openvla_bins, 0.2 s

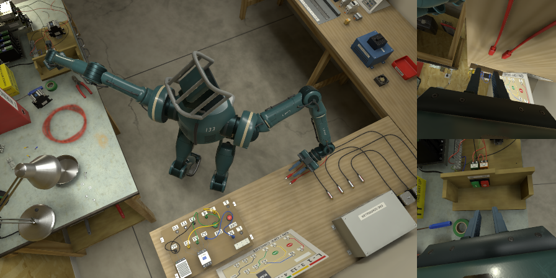R -822 -413 1629, -34 -9 94, 81 -54 24, 26. L 437 171 1530, -73 63 27, 57 77 -28, 26. Base. Camera 1532, 1 -40 -92

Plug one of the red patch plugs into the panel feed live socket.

128 128 128 128 128 128 60 134 129 140 133 136 118 60 128 128 128
